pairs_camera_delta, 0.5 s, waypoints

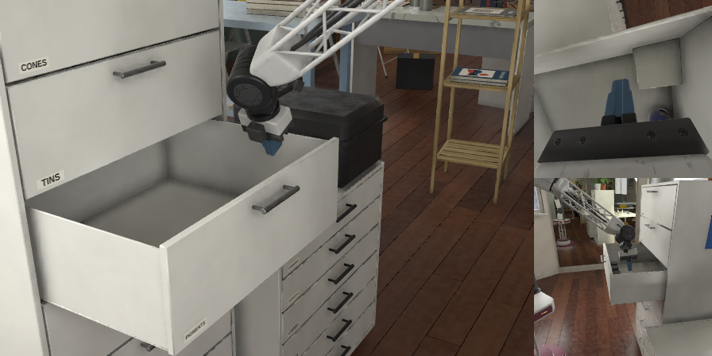R 14 -69 1433, 20 65 74, 83 28 -48, 0. Camera 791, -1 -92 -38

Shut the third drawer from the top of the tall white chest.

position x=+25 y=-43 z=-79 rotation rx=+0.9 ry=-13.2 rz=+16.9
